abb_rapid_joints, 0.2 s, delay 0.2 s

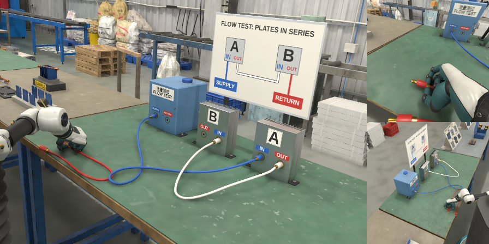R joints -31 11 123 4 -45 50, 322 -245 816, 26 42 -87, 85 -53 0, 0, tips 18 35 105, 22 55 107, 6 43 69, -10 40 61, -21 40 55. Torso joints 399. Base. Camera -757 -823 1347, 93 15 -33, 18 -98 7
MoveAbsJ [-31.0,11.2,122.9,4.4,-45.0,50.4], vmax, fine, tool0;
g_MoveTo 0.0;
Set_thumb [18.3,35.2,105.4];
Set_index [22.3,54.6,107.3];
Set_middle [6.4,43.2,69.1];
Set_ring [-9.6,40.4,61.2];
Set_little [-20.7,39.8,55.4];
Set_torso [398.8];
Set_base [0.0,0.0,0.0];

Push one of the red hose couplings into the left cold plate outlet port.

MoveAbsJ [-31.0,12.1,125.2,4.4,-47.4,51.8], vmax, fine, tool0;
g_MoveTo 0.1;
Set_thumb [19.1,46.0,100.5];
Set_index [20.5,45.2,101.3];
Set_middle [6.4,43.2,65.6];
Set_ring [-9.5,40.8,57.7];
Set_little [-21.0,40.5,52.7];
Set_base [0.0,0.2,0.0];
